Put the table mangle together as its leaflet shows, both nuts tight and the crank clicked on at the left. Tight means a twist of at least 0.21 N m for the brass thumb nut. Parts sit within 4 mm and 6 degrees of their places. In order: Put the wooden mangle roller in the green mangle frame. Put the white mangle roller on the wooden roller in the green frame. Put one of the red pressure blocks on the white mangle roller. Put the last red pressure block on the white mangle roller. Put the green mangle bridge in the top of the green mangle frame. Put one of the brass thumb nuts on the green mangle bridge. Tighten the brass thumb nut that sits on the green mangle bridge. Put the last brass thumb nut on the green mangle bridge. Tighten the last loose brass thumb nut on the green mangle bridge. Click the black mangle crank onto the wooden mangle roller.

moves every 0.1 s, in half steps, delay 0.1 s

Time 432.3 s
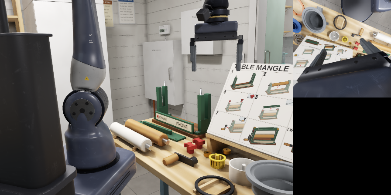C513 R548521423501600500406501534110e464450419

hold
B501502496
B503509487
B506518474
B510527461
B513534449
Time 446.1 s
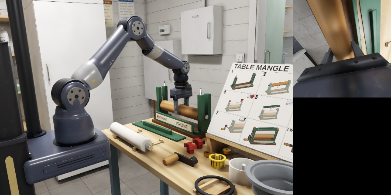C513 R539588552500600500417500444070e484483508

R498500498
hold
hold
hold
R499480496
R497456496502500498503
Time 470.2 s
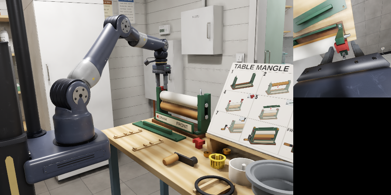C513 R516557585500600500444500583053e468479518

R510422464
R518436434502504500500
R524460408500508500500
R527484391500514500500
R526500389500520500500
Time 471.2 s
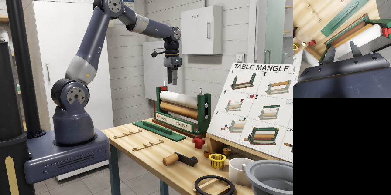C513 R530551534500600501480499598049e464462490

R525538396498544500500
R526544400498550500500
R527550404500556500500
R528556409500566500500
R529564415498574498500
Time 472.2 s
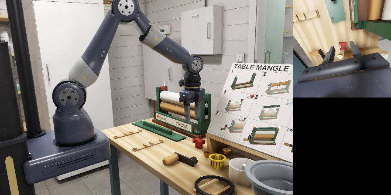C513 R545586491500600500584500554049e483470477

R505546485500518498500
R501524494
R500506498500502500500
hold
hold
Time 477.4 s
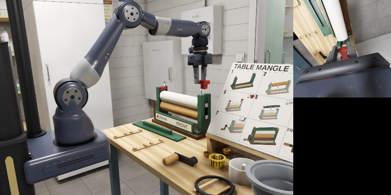C513 R558549524500600500583500556032e483473489

hold
hold
hold
hold
R500506498
R500516498502498500500
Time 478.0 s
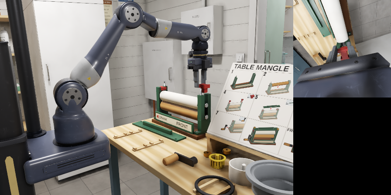C513 R558550524500600500583500556032e483473490

R498522498
R498520498
R498520498
R500520498
R500522498
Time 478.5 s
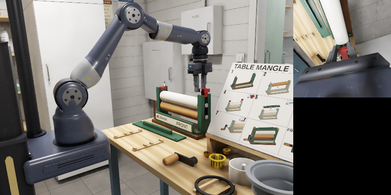C513 R558557524500600501582499557032e484474490

R498522498
R498520498
R498516498
R500510498
hold
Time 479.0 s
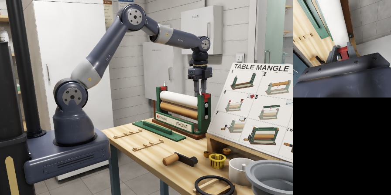C513 R558562524500600501582499557032e485475490

hold
R498498498500500498517
hold
hold
hold
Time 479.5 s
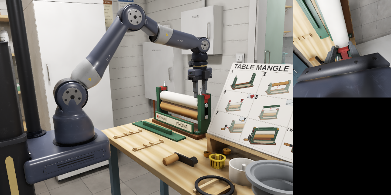C513 R558562524501600501582499557049e485475490

hold
hold
R500480498
R500460498
R498436498
R492422501500500502486
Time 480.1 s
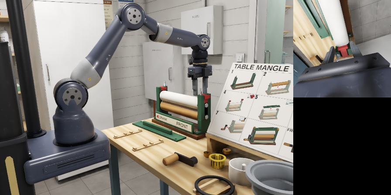C513 R558556524501600501582499557049e483473490

R471428509
R444452518500498500500
R423490524
R414522528500498500500
R416546528500496500500
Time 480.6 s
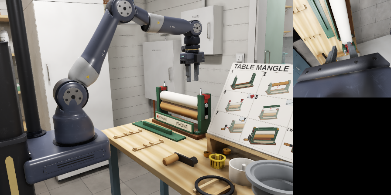C513 R543546529501600501582499558035e471465489

R420558527500496500500
R424566526
R429568523500498500500
R431574523500496502500
R435574522500496502500
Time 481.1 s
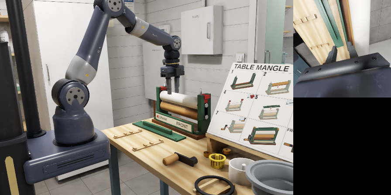C513 R522565537501600500580499561035e464462492

R437576520
R439578519500498500500
R448580518
R460578514500498500500
R475562509
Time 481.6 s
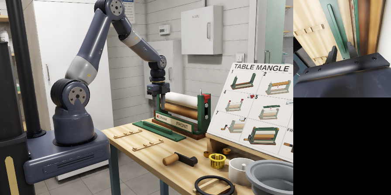C513 R508584542501600500579500562035e466467501

R489540504
R496520499502500500500
hold
R500500498
hold
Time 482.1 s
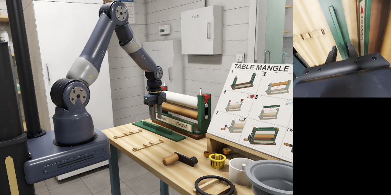C513 R506592543501600500578499562035e467469504

hold
hold
R500512498
R500528498
R500540498
R500544498
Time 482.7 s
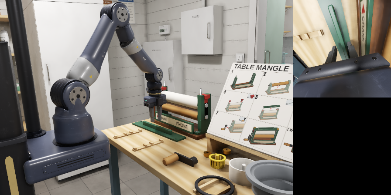C513 R506597543501600500578499562035e470472506

R500538498
R500530498
R500516498
hold
hold
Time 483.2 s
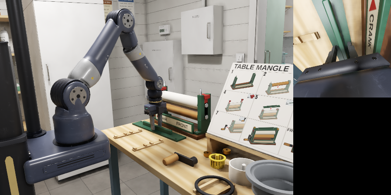C513 R506605543501600500578499562035e473476509

R500498498500500500464
hold
hold
hold
hold
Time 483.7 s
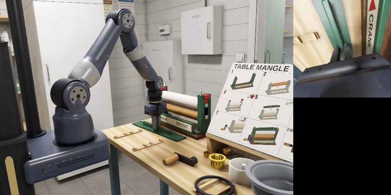C513 R506605543501600500578499562014e473476509

hold
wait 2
R500480498
R500458500
R504428501
R506406501
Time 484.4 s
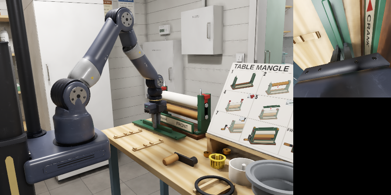C513 R506599543500600500578500562013e470471506

R511396502
R515394503500502500500
R517392503
R517394503500502500500
R519394505
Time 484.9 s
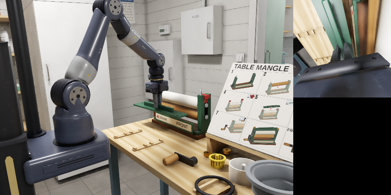C513 R510572544501600500579500561013e460462496

R521392506502502500500
R523392506502502500500
R525392505500502500500
R534398508500504500500
R545406512
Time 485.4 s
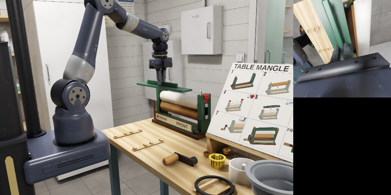C513 R517541546500600500581499559013e457459491

R566444518500504500500
R586484523
R583524521500504500500
R566542516502504498500
R536544508
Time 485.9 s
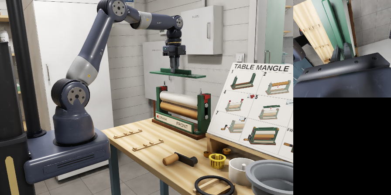C513 R537539552500600500583500556013e471469499

R513534502
R500518498
hold
hold
hold
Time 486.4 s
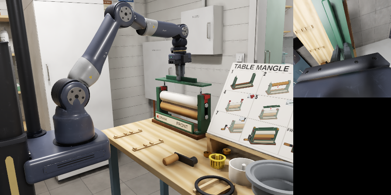C513 R539545552501600501583499556013e473470500

hold
R498496498
R498500498
R500502498
R500504498
R500504498
R497506496
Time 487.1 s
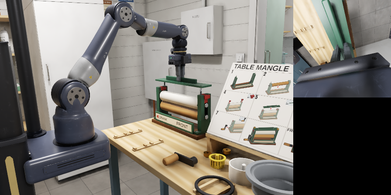C513 R539547552501600501583499556013e473471500

R497506496
R498504498
R500504498
R500504498
R500506498
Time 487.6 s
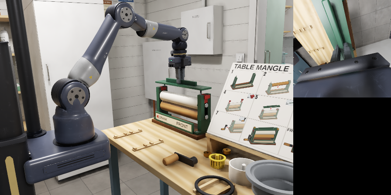C513 R539550552501600501583499556013e474471501

R498506498
R498504498
R500504498
R500504498
R499504496
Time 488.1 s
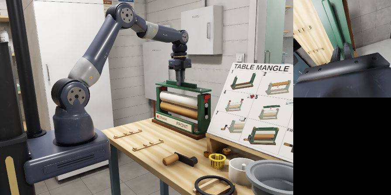C513 R539553552501600501583499556013e474472501

R498504498
R498506498
R498504498
hold
hold
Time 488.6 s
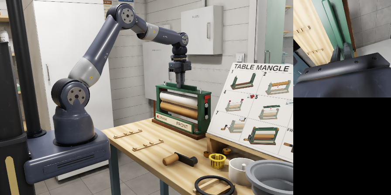C513 R539555552501600500583499556013e475472501

R500500498500502500518
hold
R500500498500500500500
hold
hold
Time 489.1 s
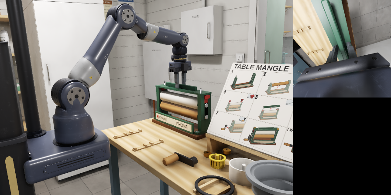C513 R539555552501600500583499556031e475472502

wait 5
R497498496
hold
R499498496
hold
hold
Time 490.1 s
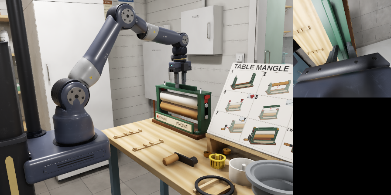C513 R539555552501600500583499556031e475472501

R498478498
R497456496500498500508
R499432486500492500500
R502424467498480498500
R502448435495458495500
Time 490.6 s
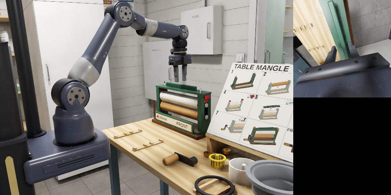C513 R539542549501600500578499562039e472469498

R505480404495440493500
R506506391495438495500
R508522391495446497500
R507532395497454496500
R507536397497460496500
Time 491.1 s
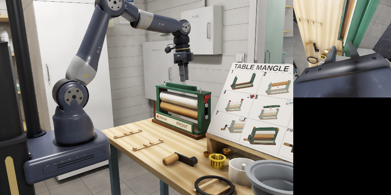C513 R541544521507600498538499593039e466461485

R508538399497466496500
R510542399500468498500
R510546401500468498500
R510548402499466496500
R509552407499462496500
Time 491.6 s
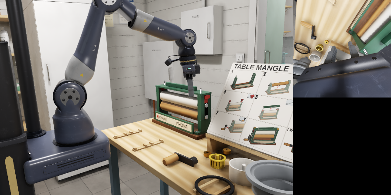C513 R545558492511599500502499600039e466459475

R510556409499456494500
R513564416499450492500
R512570423501444492500
R514576430504436489500
R515582436506432487500
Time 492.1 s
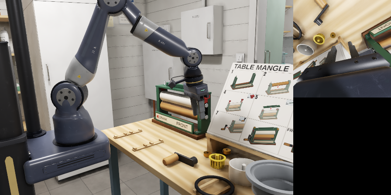C513 R549578470516598510452500588039e475463466

R513584447506434489500
R510580457506440491500
R509566474505456493500
R508546486503474495500
R504522497
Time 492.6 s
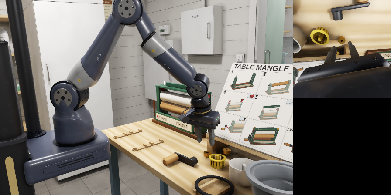C513 R552595462516596521421500561039e488473457

hold
R498498500
hold
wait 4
R498498502
hold
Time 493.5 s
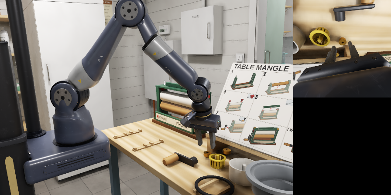C513 R552595462516596521421500561039e489474457

hold
hold
R501512504
R503526508
R506536509
R506538509
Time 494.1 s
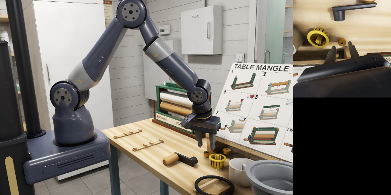C513 R552599463516597521421500561039e492477457

R505534507
R503526506
R500514502
hold
hold
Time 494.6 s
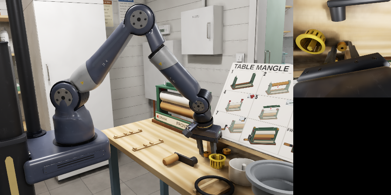C513 R553606465516596521421500561039e495481457

R498498500500500500460
hold
hold
hold
hold
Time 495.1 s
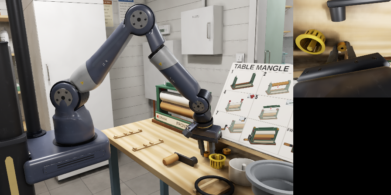C513 R553606465516597521421500561028e495481457

hold
R494480501
R487458505498498500500
R468438516494488503500
R451428529491478506500
R437428542487470508500
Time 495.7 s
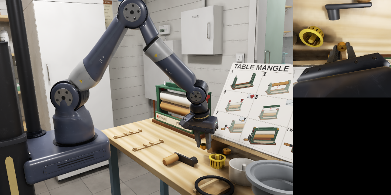C513 R547595468513598518416501554028e486472461

R430432552485464509500
R436436563487462506500
R447438575491464504500
R459440585494464503500
R469442587498466502500
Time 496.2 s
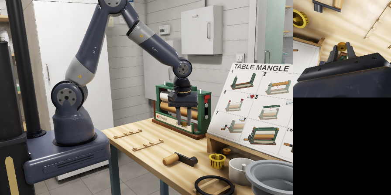C513 R532577487504599510403501523028e469460471

R476444592500466502500
R479444593502468502500
R483444597504468499500
R485446596506470499500
R488448598506470501500
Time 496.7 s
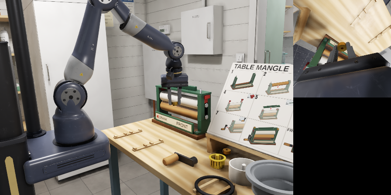C513 R526561515500599512400501491028e461457478

R490448599507470503500
R490448599507470503500
R490450598508470501500
R490450598508470501500
R490452599507468503500
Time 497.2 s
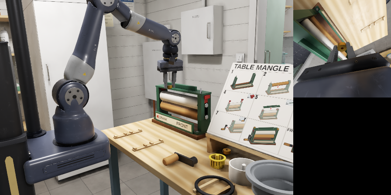C513 R523548540495599516406501465028e461459487

R490456601505468503500
R490458601507468503500
R492462601507466503500
R495468603507466503500
R497482604505464503500
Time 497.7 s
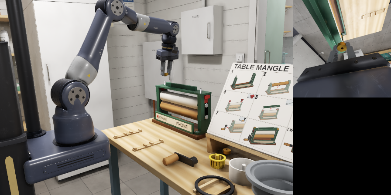C513 R520538568487598518422501438028e467467501

R498496602505462503500
R501518583505470503500
R501534561505478503500
R500540531502488502500
R500538510
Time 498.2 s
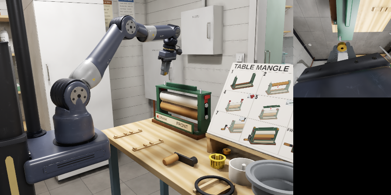C513 R520544588480597516440500420028e475483516

R500522498
R499506496
hold
hold
R500498498
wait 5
R501496494
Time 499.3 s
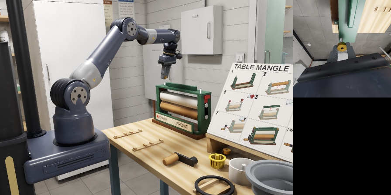C513 R520547589480597516440501420028e475483517

hold
R499498496
hold
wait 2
R497500496
R498504498
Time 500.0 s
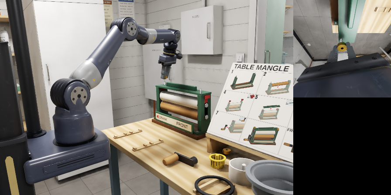C513 R520547588480597516440501420028e475483516

R498506498
R500508498
R499508496
R499510496
R500510498
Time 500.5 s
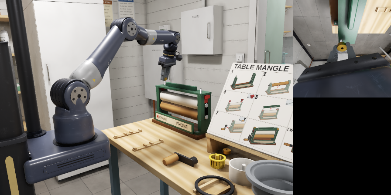C513 R520550588480597516440501420028e475483517

R500508498
R500508498
R499508496
R499510496
R500508498
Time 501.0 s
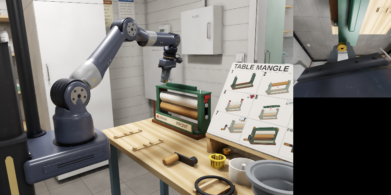C513 R520553588480597516440501420028e476484517

hold
hold
R500498498
hold
hold
hold
R500498498500500500514
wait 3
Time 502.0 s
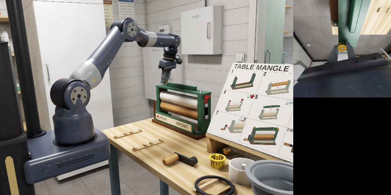C513 R520553588480597516440501420028e476484517

hold
hold
R497498496500494498500
R497496494497478496500
R499496494497458492500
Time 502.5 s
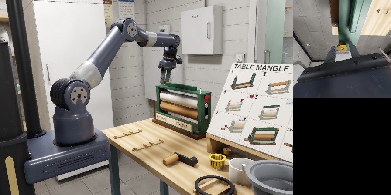C513 R520553588480597512449501414042e476484518

R499498494496434489500
R499498494495416485500
R499498496497408482500
R502500498501408482500
R502498498505410481500
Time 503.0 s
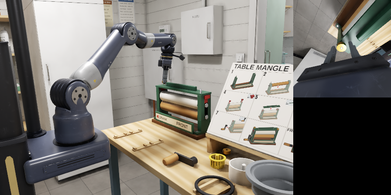C513 R520553588491600499518500402042e474487522

R502498500505420483500
R500500500506440489500
R500504500505464495478
R500500498502484498500
hold
